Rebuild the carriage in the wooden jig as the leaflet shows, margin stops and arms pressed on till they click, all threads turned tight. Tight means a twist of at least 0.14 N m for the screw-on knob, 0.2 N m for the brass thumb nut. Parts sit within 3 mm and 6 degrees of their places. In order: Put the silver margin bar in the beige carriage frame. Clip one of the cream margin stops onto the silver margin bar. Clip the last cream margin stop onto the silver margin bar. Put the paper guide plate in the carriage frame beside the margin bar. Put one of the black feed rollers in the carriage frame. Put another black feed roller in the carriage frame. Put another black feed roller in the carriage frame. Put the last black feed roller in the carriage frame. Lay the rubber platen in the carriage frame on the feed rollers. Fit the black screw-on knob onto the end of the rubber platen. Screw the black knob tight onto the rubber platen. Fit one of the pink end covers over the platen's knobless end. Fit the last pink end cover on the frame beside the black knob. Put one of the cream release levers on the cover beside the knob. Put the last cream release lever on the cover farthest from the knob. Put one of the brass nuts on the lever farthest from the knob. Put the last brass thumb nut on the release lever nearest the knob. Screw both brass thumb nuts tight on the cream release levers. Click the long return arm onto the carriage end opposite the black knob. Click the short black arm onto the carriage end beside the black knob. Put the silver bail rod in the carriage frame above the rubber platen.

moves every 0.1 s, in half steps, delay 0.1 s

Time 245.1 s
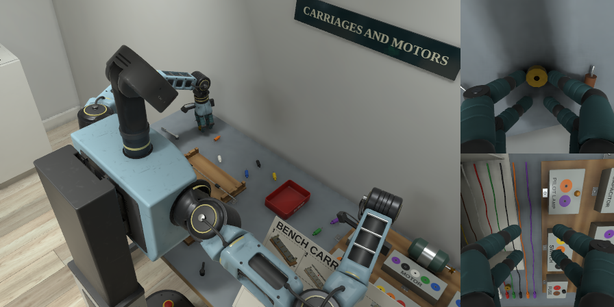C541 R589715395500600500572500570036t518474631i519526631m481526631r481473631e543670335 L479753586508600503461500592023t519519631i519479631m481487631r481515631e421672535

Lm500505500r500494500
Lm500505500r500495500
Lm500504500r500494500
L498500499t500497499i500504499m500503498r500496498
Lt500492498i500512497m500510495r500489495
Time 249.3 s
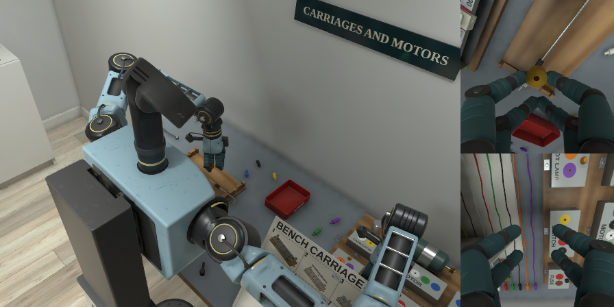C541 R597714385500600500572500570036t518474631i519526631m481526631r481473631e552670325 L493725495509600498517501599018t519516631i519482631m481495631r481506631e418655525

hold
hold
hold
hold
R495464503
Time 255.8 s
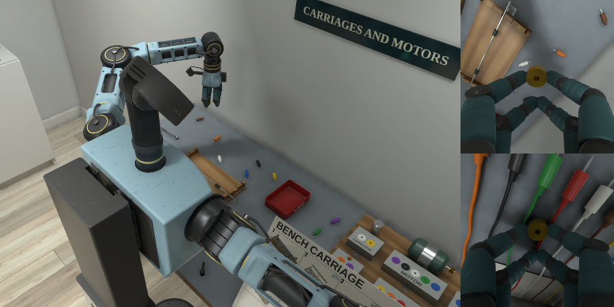C541 R616752321492600503468500405019t518483630i519518631m481505631r481494631e553661326 L489697549500600500517500599018t519516631i519482631m481495631r481506631e416649524

R497446500
R497422500t500511496
R496398499
R496380499
R497372497e471462484
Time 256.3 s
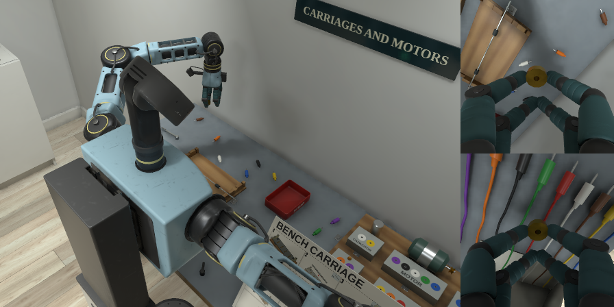C541 R616739322493600503468500405018t518483630i519518631m481505631r481494631e548653323 L489697549500600500517500599018t519516631i519482631m481495631r481506631e416649524

R497368500
R497368500
R497366500
R496366499
R496370499
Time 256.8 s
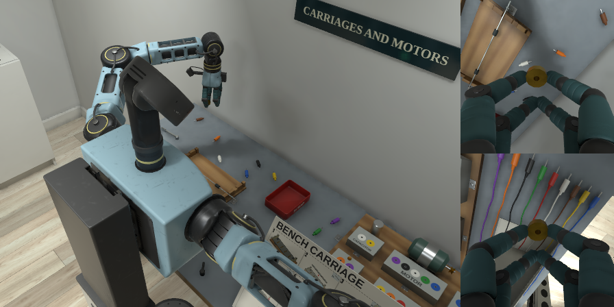C541 R616711321493600503468500405018t518483630i519518631m481505631r481494631e543645321 L489697549500600500517500599018t519516631i519482631m481495631r481506631e416649524

R496382499
R496400499
R497436500
R497468500
R497490500
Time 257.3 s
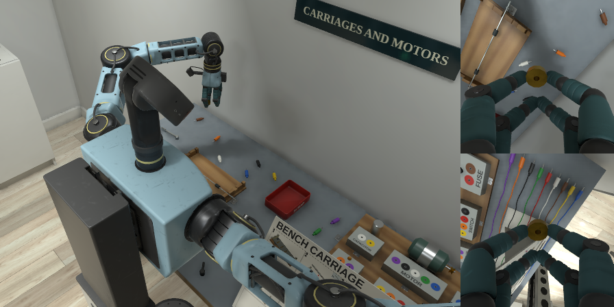C541 R615691321493600503468500405018t518483630i519518631m481505631r481494631e543642322 L489697549500600500517500599018t519516631i519482631m481495631r481506631e416649524

hold
hold
B498503500
B494510500
B487522500
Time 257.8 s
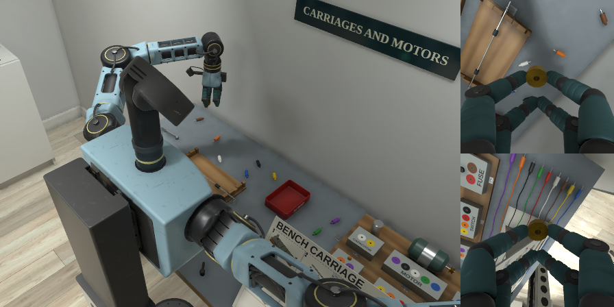C541 R615690321492600503468500405018t518483630i519518631m481505631r481494631e543642322 L488697549500600500517500599018t519516631i519482631m481495631r481506631e416649524

B479534499
B472544499
B468551500
B466556500
B465557499
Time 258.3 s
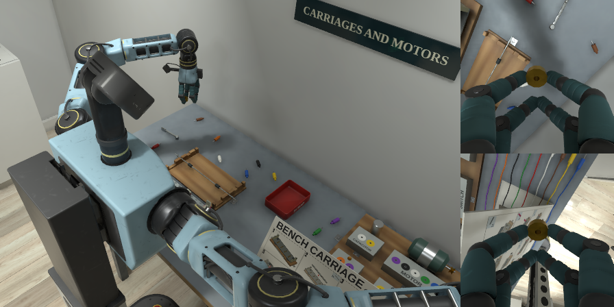C541 R591690326493600503468500405018t518483630i519518631m481505631r481494631e522641327 L464697554500600500517500599018t519516631i519482631m481495631r481506631e395649529

Li500520492 B466555499
B469551500
B473545500
B478536500
Ri500480491 B485525500
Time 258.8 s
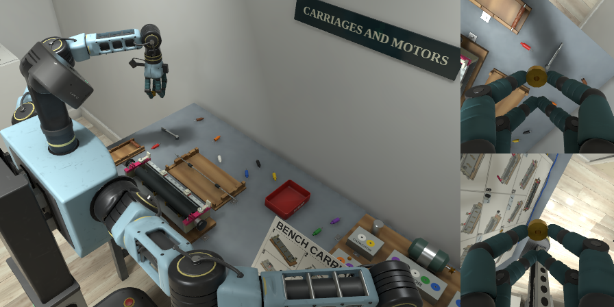C541 R561690333493600503468500405018t518483630i519518631m481505631r481494631e492642334 L435697562500600500517500598018t519517631i519482631m481495631r481506631e365649536

L505498497 B492512500
hold
hold
hold
hold
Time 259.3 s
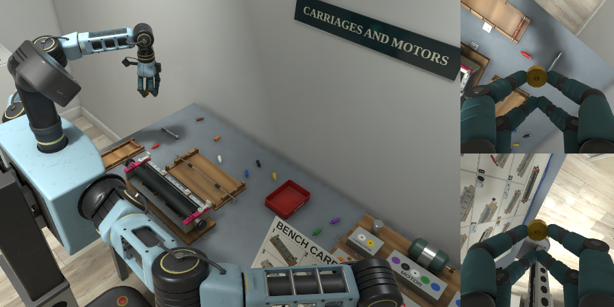C541 R557691334492600503468500405018t518483630i519518631m481505631r481494631e484642336 L431697562500600500517500598018t519517631i519482631m481495631r481506631e358649538

hold
hold
hold
hold
hold
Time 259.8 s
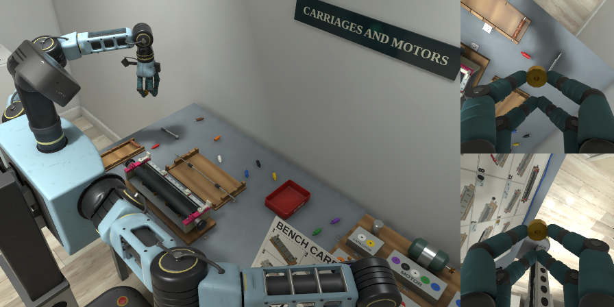C541 R556690334492600503468500405018t518483630i519518631m481505631r481494631e484642336 L430697562500600500517500598018t519517631i519482631m481495631r481506631e358649538

hold
hold
R479500529501486498500 L498512470
R465506559503468497500 L501524439500500497500
R446510592503448497500 L504538403
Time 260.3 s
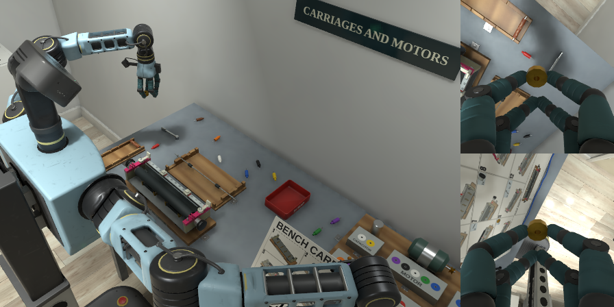C541 R555690336493600503471501404018t518483630i519518631m481505631r481494631e484641335 L431698560500600500517500598018t519517631i519482631m481495631r481506631e357649538

R433510608504436495500 L502546386499500494500
R427512619505424494500 L504550374498500493500
R427512621505416494500 L504552372498500493500
R429514623505408494500 L506552369496500492500
R430514621504404495500 L506554369
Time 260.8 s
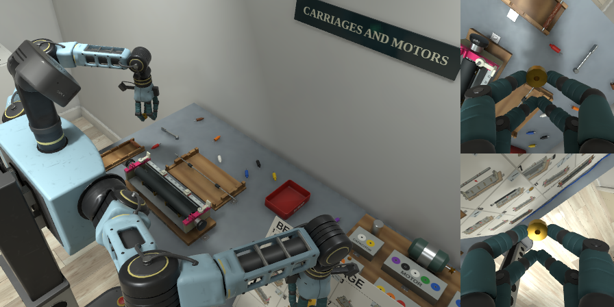C541 R542693359496600501521502402018t518483630i519518631m481505631r481494631e474638331 L432708536504600500517499598018t519517631i519482631m481495631r481506631e353651538

R431514617504402495500 L505554370496498492500e522504502
R432512615504402495500 L505558376
R433512611504402495500 L503562397497500495500
R435512609501402496500 L502562424498500496500
R437512609501400496500 L500546456
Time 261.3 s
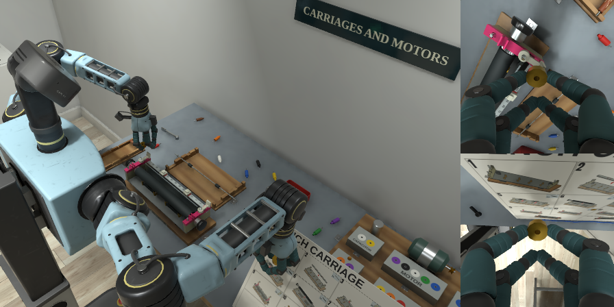C541 R529696383499600501579501439018t518483630i519518631m481505631r481494631e473640330 L434720511508600500517499599018t519517631i519482631m481495631r481506631e358653539

R437510609501400496500
R437510609501400496500
R436512608498402496500
R435512609498402496500
R435514609498402496500
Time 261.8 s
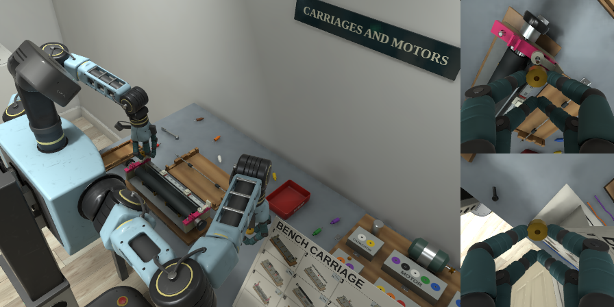C541 R516699406503600499600497506018t518483630i519518631m481505631r481494631e485647334 L434725507509600499516500599018t519517631i519482631m481495631r481506631e361655539

R435514612497402497500
R432514615495402496500e600638630
R431512620495404496500e584610650
R429514623495406496500e564562653
R427522621495410496500e547528649
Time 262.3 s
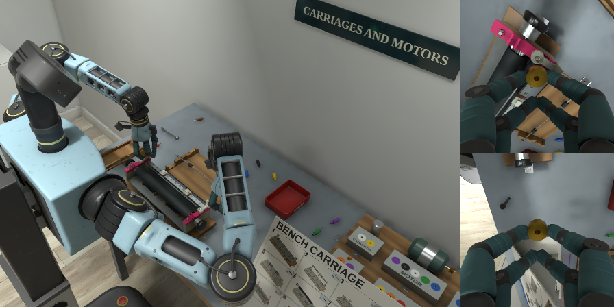C541 R503702430506600499572497570018t518483630i519518631m481505631r481494631e506672356 L434725507509600499516500599018t519517631i519482631m481495631r481506631e361655539

R431536614494416498500e534506630
R443564593494424498500e520494596
R459590567494434498500e509498562
R475602537498456499500e501508524
R489596514e496522502
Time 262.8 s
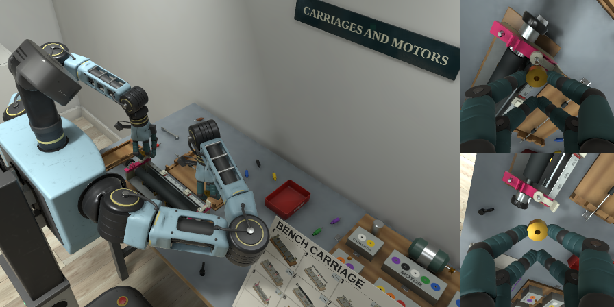C541 R491714451509600497522501597018t518483630i519518631m481505631r481494631e513675381 L434725508509600499516500599018t519517631i519482631m481495631r481506631e361655539

R496566502
R498534496
hold
R500502497500500500500
hold
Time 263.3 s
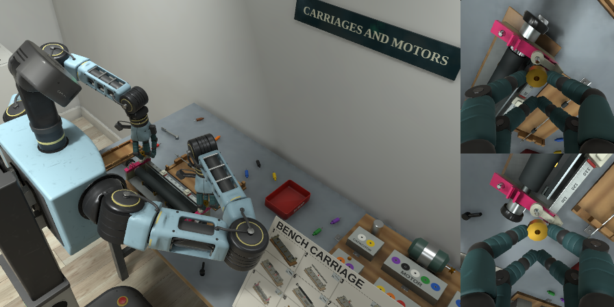C541 R491724452509600499517500599018t518483630i519518631m481505631r481494631e512678381 L434725508509600499516500599018t519517631i519482631m481495631r481506631e361655539

R498500499500500500500
hold
hold
L500500497
hold
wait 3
